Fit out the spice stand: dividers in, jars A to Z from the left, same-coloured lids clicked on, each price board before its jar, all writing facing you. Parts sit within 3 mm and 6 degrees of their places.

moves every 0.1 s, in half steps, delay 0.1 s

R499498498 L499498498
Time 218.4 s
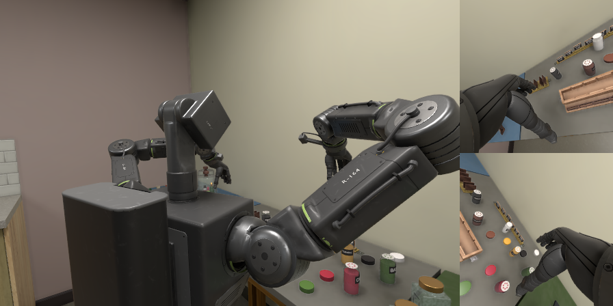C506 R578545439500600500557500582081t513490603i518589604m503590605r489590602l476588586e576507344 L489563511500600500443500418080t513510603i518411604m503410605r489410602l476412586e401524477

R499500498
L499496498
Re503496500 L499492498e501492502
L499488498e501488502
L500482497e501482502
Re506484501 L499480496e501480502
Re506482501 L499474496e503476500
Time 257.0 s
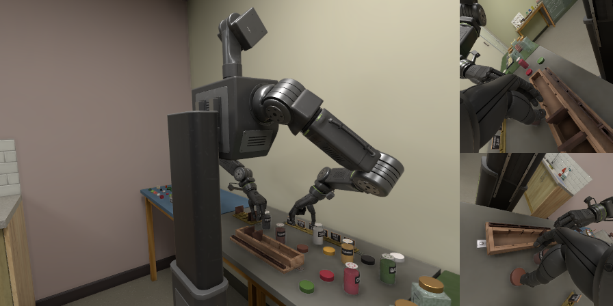C506 R568598486500600500403500523058t513504605i520574606m505575605r492534556l482533550e596536412 L525600509504600496446505584013t512473604i520448605m505448606r492467553l483469550e466519574

Ll500499500
Lr500499501l500499500
hold
Ll500499500
hold
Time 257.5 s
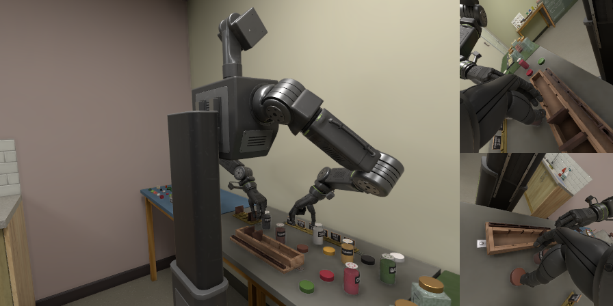C506 R568598486500600500403500523058t513504605i520574606m505575605r492534556l482533550e596536412 L525599509504600496446505584013t512473604i520448605m505448606r492466555l482468550e465519574

B500503499
B499512498
B498523496
B498526495
B499518497
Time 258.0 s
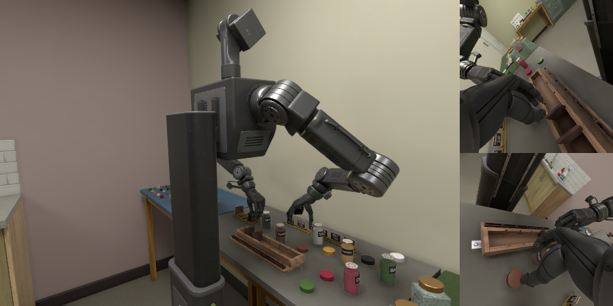C506 R565598489500600501403500524058t513504605i520574606m505575605r492534556l482533550e592536415 L522599513503600496447505584013t512473604i520448605m505448606r492466555l482467550e463519578

hold
hold
hold
hold
hold
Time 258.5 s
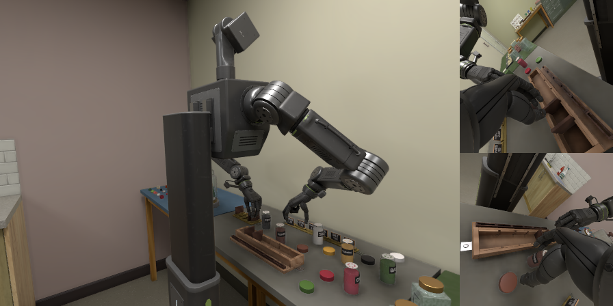C506 R563598491500600501403500524058t513504605i520574606m505575605r492534556l482533550e589535418 L521599515503600496447505585013t512473604i520448605m505448606r492466555l482467550e461519582

hold
hold
hold
hold
R502500493 L500500497t500501500i500499500m500499500
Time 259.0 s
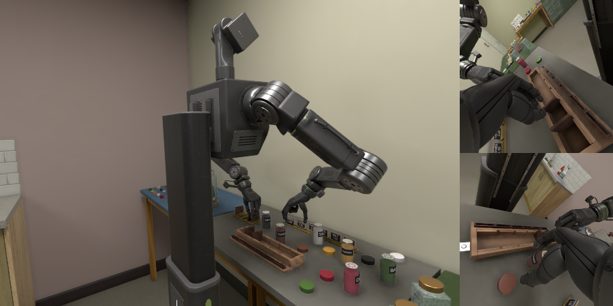C506 R562598492500600500403500524058t513504605i520574606m505575605r492534556l482533550e589536418 L519599516504600496447506584013t512473604i520448605m505448606r492466555l482467550e461519582

R509500483 L497502515t500503500i500497500m500497500
R518498468 L492504539
R534498449500498500500 L488508573
R545500433 L485512602500498500500
R545500433 L485516628
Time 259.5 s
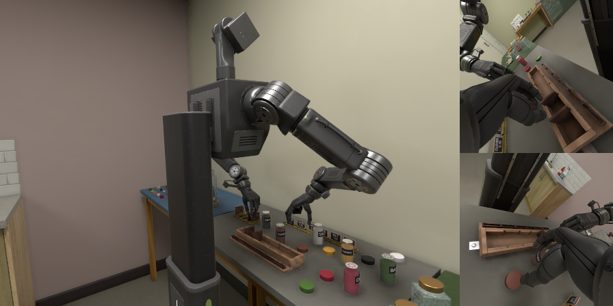C506 R566598487500600500403500524058t513504605i520574606m505575605r492534556l482533550e590534414 L518600523504600496447506585018t512476604i520445605m505445606r492466555l482467550e460515583

R537500444 L483516642
R525498463 L482516650500498500500
L480516654
L478516655499498498500
L478516655499498498500
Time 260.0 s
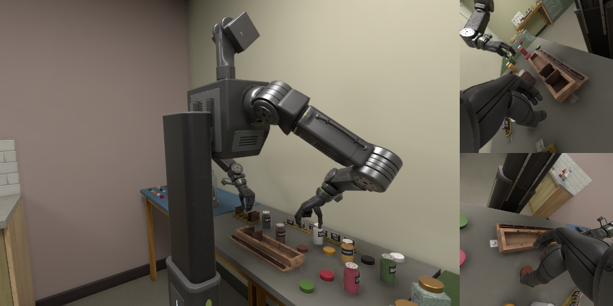C506 R572598479500600500403500523058t513504605i520574606m505575605r492534556l482533550e590531406 L515604551503600496446505584018t512476604i520445605m505445606r492466555l482467550e454508584

R499500498 L480516654
L481516653500498500500
L480516651e531522501
L480518649500496500500e546528500
L482520635
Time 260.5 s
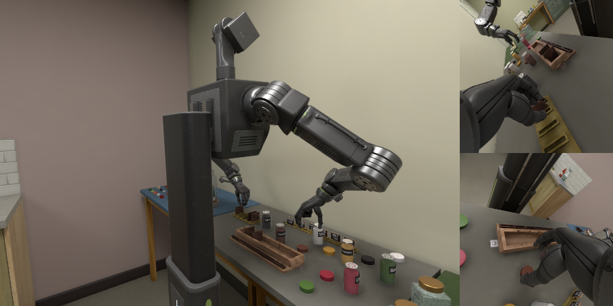C506 R572598479500600500403500523058t513504605i520574606m505575605r492534556l482533550e590531406 L511607582503600494445506583018t512476604i520445605m505445606r492466555l482467550e453510584

L486524609
L489534571503500500500
L494542538
L497546512
L500544500
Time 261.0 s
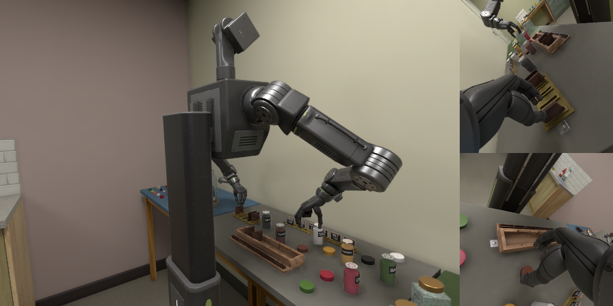C506 R572598479500600500403500523058t513504605i520574606m505575605r492534556l482533550e590531406 L509613600504600494444507582018t512476604i520445605m505445606r492466555l482467550e464519582

L499532496
hold
hold
hold
hold
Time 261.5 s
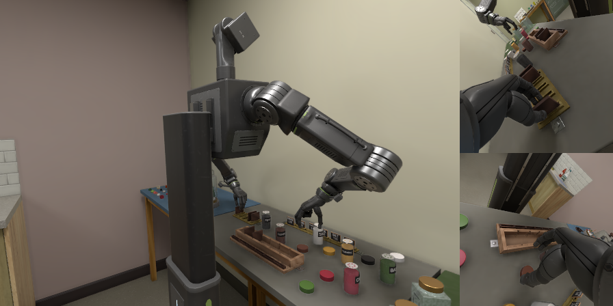C506 R572598479500600500403500523058t513504605i520574606m505575605r492534556l482533550e590531406 L509619600503600495444506583018t512476604i520445605m505445606r492466555l482467550e468524580

L499500498t500497500i500503500m500503500
Lt500495500i500505500m500506500
Li500505500
Lt500496500i500505500m500506500
Lt500496500i500505500m500506500
Lt500496500i500505500m500506500
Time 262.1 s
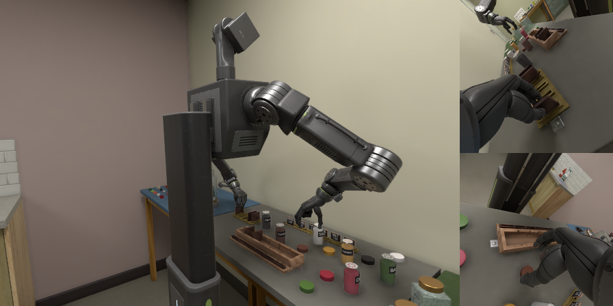C506 R572598479500600500403500523058t513504605i520574606m505575605r492534556l482533550e590531406 L509619600503600495444506583007t512471604i520451605m505452606r492466555l482467550e469524580

Lt500496500i500506500m500505499
Lt501494498i499504499m500504498
L500500497t503480492i498509496m499509494r499500499l500500498
Lt505469483i496514492m498515490r500500497
Lt505466480i496516491m498517489l501500498
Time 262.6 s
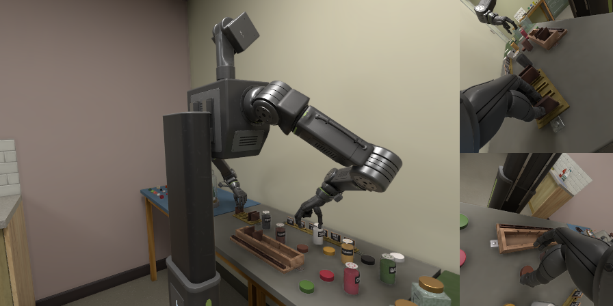C506 R572598479500600500403500523058t513504605i520574606m505575605r492534556l482533550e590531406 L509619600503600495444506583001t513469604i520455605m505456605r492466554l482467549e469524580

Li496517491l501500498
Lr500500498l501500498
Lm498518489r500500498l500500498
L498496497t505468481r499500498l500500498
hold
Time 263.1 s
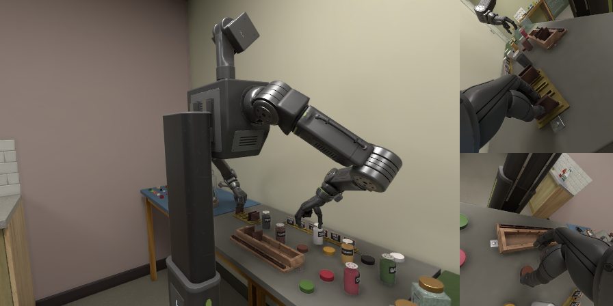C506 R572598479500600500403500523058t513504605i520574606m505575605r492534556l482533550e590531406 L509619600503600495444506583000t512467604i519455605m505455605r492466551l483467546e469524580

Lr500500498l500500498
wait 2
Lr500499499l502501504
hold
Ll502501504
Ll501502503
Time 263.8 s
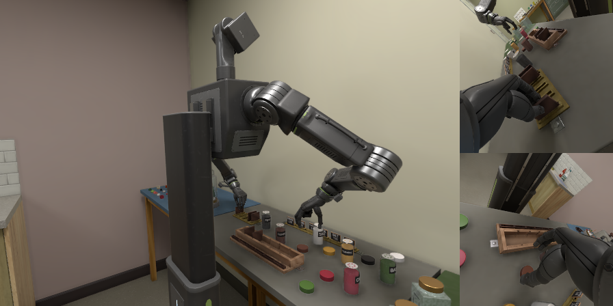C506 R572598479500600500403500523058t513504605i520574606m505575605r492534556l482533550e590531406 L509619600503600495444506583000t512467604i519455605m505455605r492466549l483468547e468524580

Ll501502503
Ll501502503
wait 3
L499486498
L499472496
L502450483
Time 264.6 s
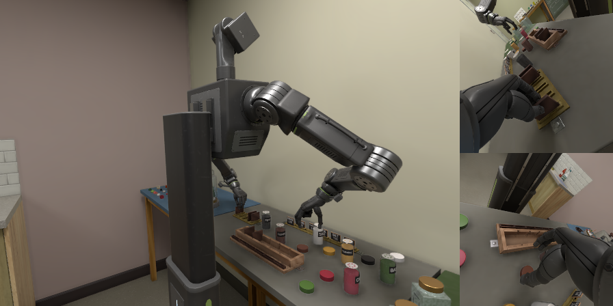C506 R572598479500600500403500523058t513504605i520574606m505575605r492534556l482533550e590531406 L509618600503600495444506583000t512467604i519455605m505455605r492466548l484471551e468524580

L506436462
L516432422502500499500
L525438388502500496500
L532450357
L535462342501500494500
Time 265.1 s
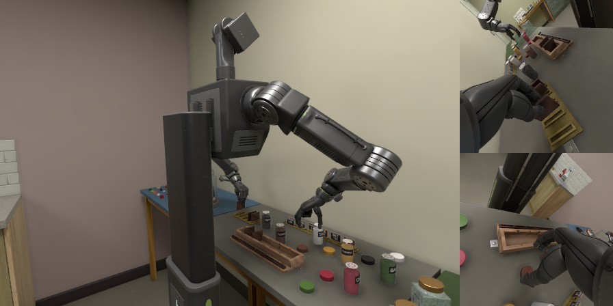C506 R572598479500600500403500523058t513504605i520574606m505575605r492534556l482533550e590531406 L511607589504600497444505583000t512467604i518455605m505456605r492466548l484471551e457513584

L536470334501500494500
L538474332
L538476332501500494500e511496504
L538478332501500494500e529500508
L536478334501500494500e546510508
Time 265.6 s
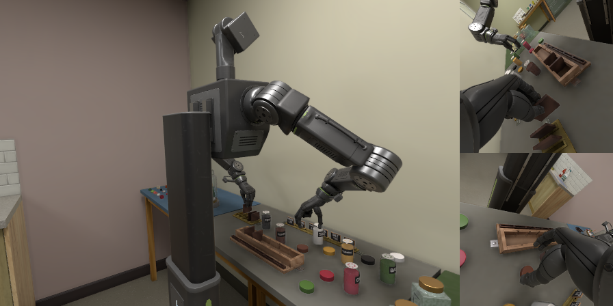C506 R572598479500600500403500523058t513504605i520574606m505575605r492534556l482533550e590531406 L518602557506600499444504583000t512467604i518455605m505456605r492466548l484471551e451509584

L537476331501500494500
L535476332
L535476332501500494500
L534482338501500494500
L536488346502498493500
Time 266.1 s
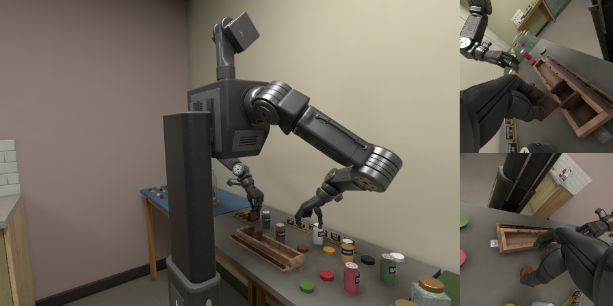C506 R572598479500600500403500523058t513504605i520574606m505575605r492534556l482533550e590531406 L525598525508600500445505584000t512467604i518455605m505456605r492466548l484471551e461514584

L534502363
L530516381501496494500
L524534406
L515548431
L508554458500500497500
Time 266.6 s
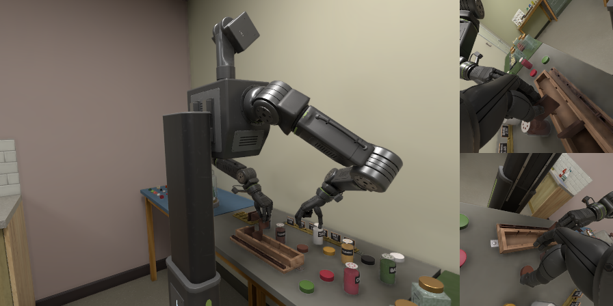C506 R572598479500600500403500523058t513504605i520574606m505575605r492534556l482533550e590531406 L532601501511599501444505583000t512467604i518455605m505456605r492466548l484471551e468533574

L503550478
L498536491
L498522497
hold
hold
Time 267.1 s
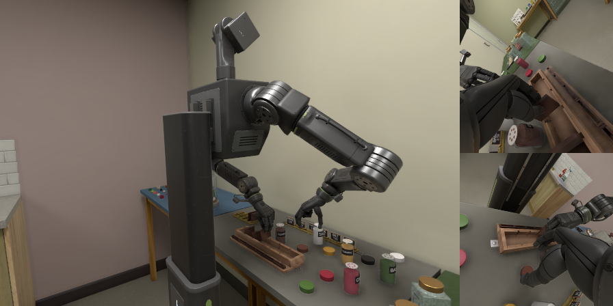C506 R572598479500600500403500523058t513504605i520574606m505575605r492534556l482533550e590531406 L532609497512599501445506583000t512467604i518455605m505456605r492466548l484471551e470539569

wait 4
L498500501
hold
hold
hold
L497500502499502498500
L495500504498506497500
L496500505496508495500
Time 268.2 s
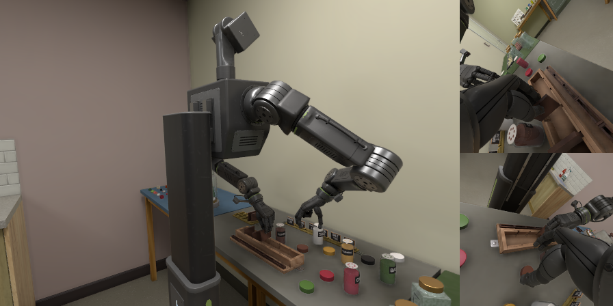C506 R572598479500600500403500523058t513504605i520574606m505575605r492534556l482533550e590531406 L532609497512599500445506583000t512467604i518455605m505456605r492466548l484471551e470539569

L495500504496510495500
hold
L497498502
hold
hold
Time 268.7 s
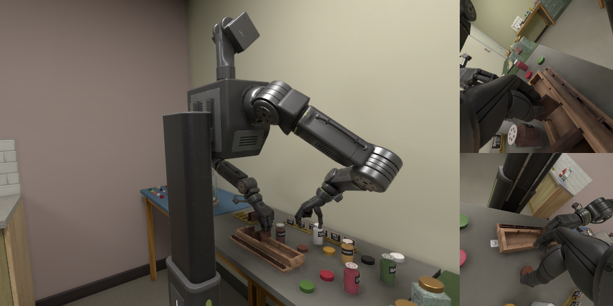C506 R572598479500600500403500523058t513504605i520574606m505575605r492534556l482533550e590531406 L532609498514599498449509586000t512467604i518455605m505456605r492466548l484471551e471537570

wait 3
L499500498
L498502497499502498500
hold
L498502497
L498502497
L499506498
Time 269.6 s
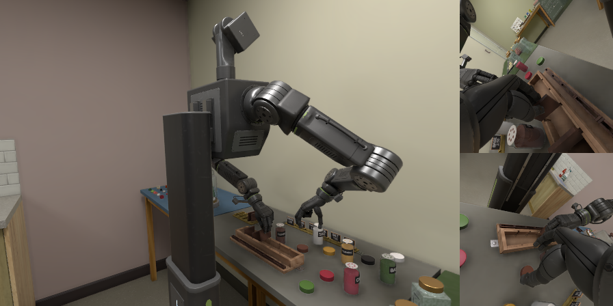C506 R572598479500600500403500523058t513504605i520574606m505575605r492534556l482533550e590531406 L532610498515599497450510586000t512467604i518455605m505456605r492466548l484471551e472537571

L498508497
L495510496
L495510496500500503500
L496510498498500504500
L500512500495500506500
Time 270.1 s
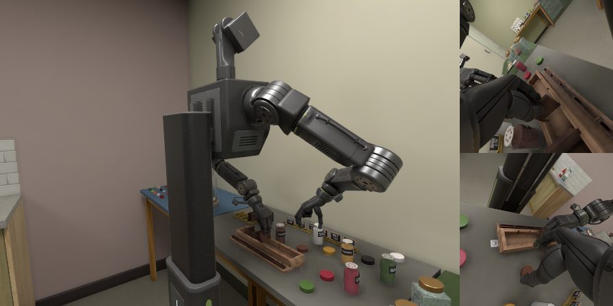C506 R572598479500600500403500523058t513504605i520574606m505575605r492534556l482533550e590531406 L532611497515599497450510586000t512467604i518455605m505456605r492466548l484471551e472538570

L503514500494500509500
L504514502493500510500
L504514505493500510500
L502514503494500509500
L501514502
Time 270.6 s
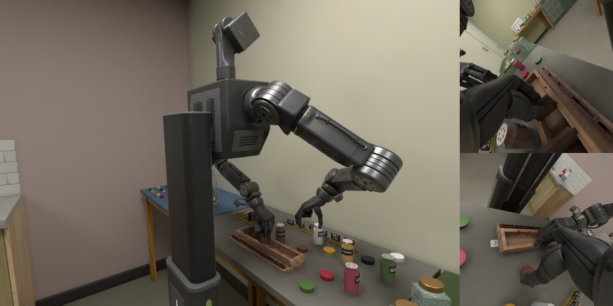C506 R572598479500600500403500523058t513504605i520574606m505575605r492534556l482533550e590531406 L532614498509599493450510586000t512467604i518455605m505456605r492466548l484471551e476537571

L500512500498500504500
L500512500
L500512500
hold
hold
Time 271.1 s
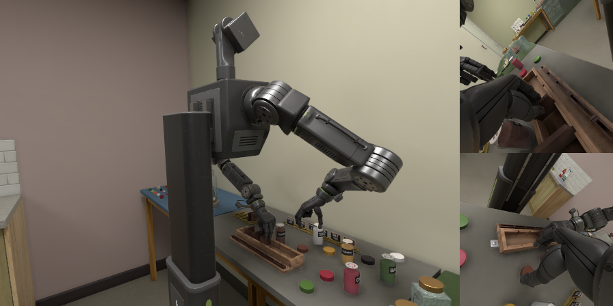C506 R572598479500600500403500523058t513504605i520574606m505575605r492534556l482533550e590531406 L532617498506599492449510586000t512467604i518455605m505456605r492466548l484471551e479536571

L497502500
hold
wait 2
Lt503477488i498514494m499515492l500501501
Lt502488495i499506497m500507496l500500501
Lt500501500i501500500m499500500l500499500
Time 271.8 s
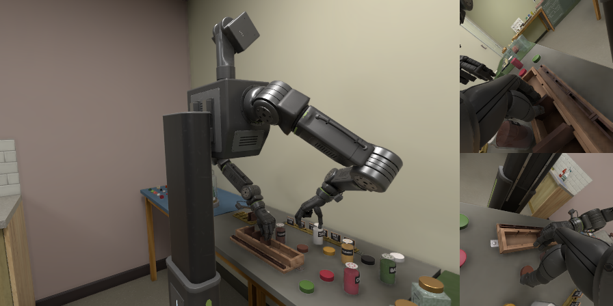C506 R572598479500600500403500523058t513504605i520574606m505575605r492534556l482533550e590531406 L532617498506599492449510586000t512468604i518455605m505456605r492466548l484471552e480537571

Li501499500m500499500l500499499
Lt500501500i500498500m500498500
Lt500501500i500498500m500498500
Lt500504500i500496500m500495500r500500501
Lt500510500i500492500m499490499r500501503l500499500
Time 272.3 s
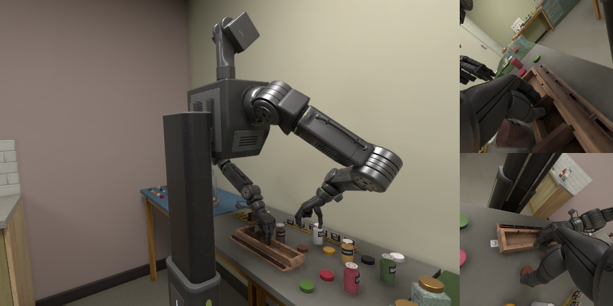C506 R572598479500600500403500523058t513504605i520574606m505575605r492534556l482533550e590531406 L532617498506599492449510586006t512471604i519452605m505453606r492465548l483471551e480537571

Lt500514500i500488500m500487499
Lt500517500i501484500m500484500
Lt500518500i501481500m501483500r500500502l500499500
R499498496 Lt500494501i501504500m501499501r499500505l499497499
R510498480 L499500498t500489500i500511500m500512500
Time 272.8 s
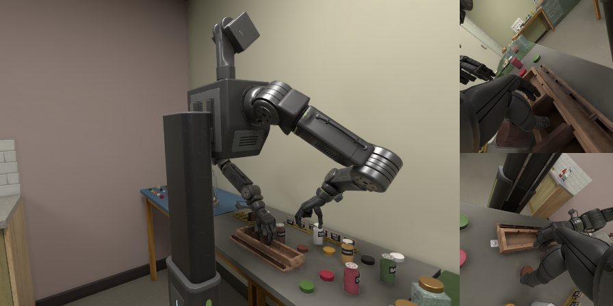C506 R572598479500600500403500523058t513504605i520574606m505575605r492534556l482533550e590531406 L532617498506599492449510586046t512491604i520432606m505432605r492466552l483469551e480537571

R520498464 Lt500484500i500512500m500512500
R529500452 L499502498t500492499i500506499
R531500451500498500500 Lt500495500i500504500m500505500
R524500462 Lt500501500i500501500m500501500
L497496500t501492498i499505499m500505498r500500499l501500499
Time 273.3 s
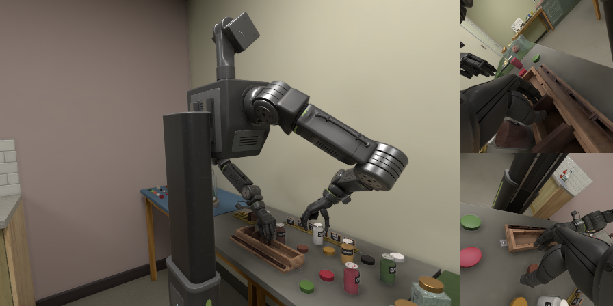C506 R576598472500600500403500523058t513504605i520574606m505575605r492534556l482533550e590529401 L533618498506599492449510586017t512475605i520446605m505446606r491466556l482467550e480537570

R504498492 L497480500t500498500i500502500m500502500r501500500l501500500
L498462504t501490497i500506498m500506498r500500499l500500499
L498454527t502483494i499509497m500509497r500500498l500500498
L495456556504498502500t500502500i500499500m500499500r500499500l500501500
L493464596505498504500t499508503r500500501l500500501
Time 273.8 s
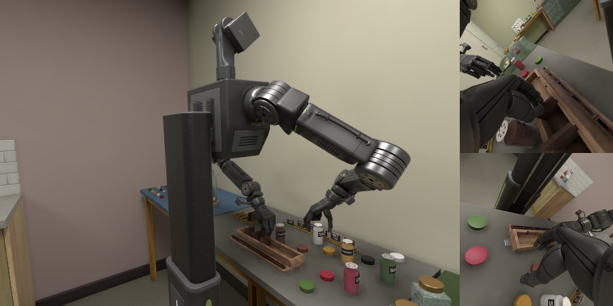C506 R578598470500600500403500523058t513504605i520574606m505575605r492534556l482533550e590528400 L532613500506600492449510586000t514463601i519454603m505454603r492466554l482467549e479535572

L492472627508498507500
L492476650509496506500
L492480660510494507500t500501500e495398549
L493480664510494507500e470420536
L491480663510494507500
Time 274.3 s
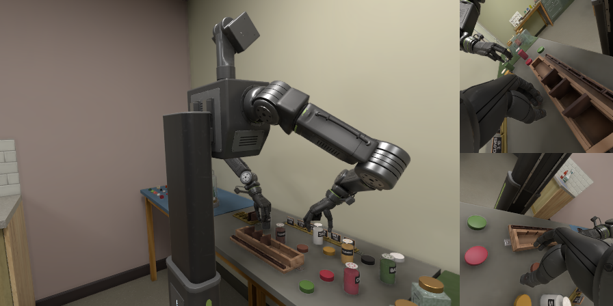C506 R578598470500600500403500523058t513504605i520574606m505575605r492534556l482533550e590528400 L531608526502600497447503585012t512473605i520448605m505448605r492466556l482467550e478517583

L493478662510496507500
L490480659510496507500
L492490647508498507500
L492504634508498507500
L495522605506498505500
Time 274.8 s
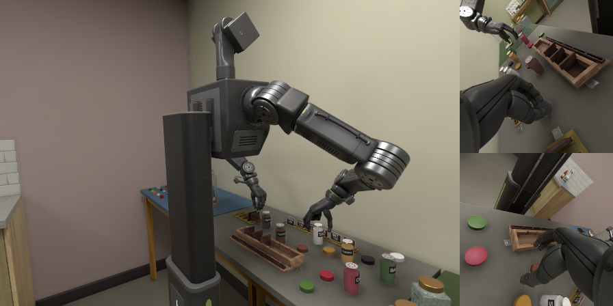C506 R578598470500600500403500523058t513504605i520574606m505575605r492534556l482533550e590528400 L530605557497600504445495583012t513473604i520448605m505448605r492466556l482467550e468509586

L496540576
L497550545504498502500e521528491
L497554522e524532489
L498552507e524532489
L498546501e520532487
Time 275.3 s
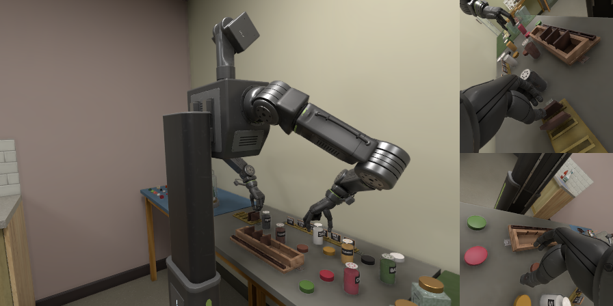C506 R578598470500600500403500523058t513504605i520574606m505575605r492534556l482533550e590528400 L529613570495600506444492582012t513473604i520448605m505448605r492466556l482467550e469513585

L499532498e516522491
hold
hold
L498502497
hold
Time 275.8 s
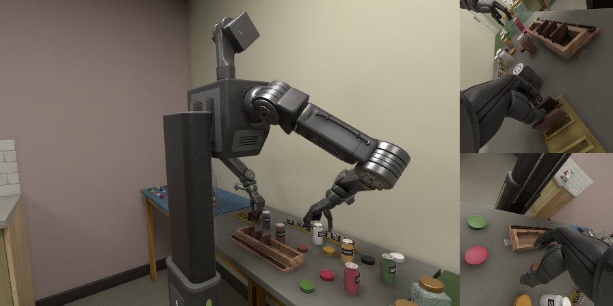C506 R578598470500600500403500523058t513504605i520574606m505575605r492534556l482533550e590528400 L529618570495600506444492582012t513473604i520448605m505448605r492466556l482467550e472517583

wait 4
R497500500
hold
hold
hold
L499500498t500497500i500502500m500502500
Lt500495500i500504500m500504500
Lm500504500
L499500498t500495500i500504500m500504500
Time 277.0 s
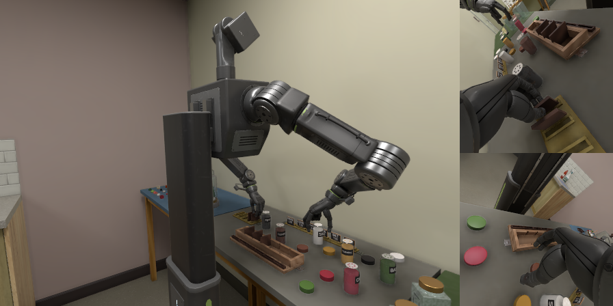C506 R578598470500600500403500523058t513504605i520574606m505575605r492534556l482533550e590528400 L529618570495600507444492582007t513470604i520451605m505450605r492466556l482467550e472517583

Lt500496500i500504500m500504500
Lt500501500i500503500m500505500
Lt501487495i499505498m500505497r500500499l501500499
Lt503473487i498510495m499510494r500500497l501500498
Lt505463478i497515492m499514490
